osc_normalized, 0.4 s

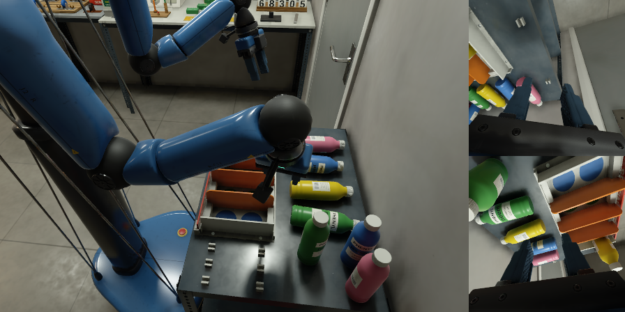R 489 -137 1056, 8 38 -92, -98 20 0, 46. L 417 302 1051, 32 -18 -93, 47 88 -1, 46. Base. Camera 442 -555 1517, -9 71 -70, 99 12 -2

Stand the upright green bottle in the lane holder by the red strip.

[0.282, -0.480, 0.000, 0.028, -0.002, 0.025, 0.03, 0.000, 0.000, 0.000, 0.000, 0.000, 0.000, 0.02, 0.000, 0.000, 0.000]
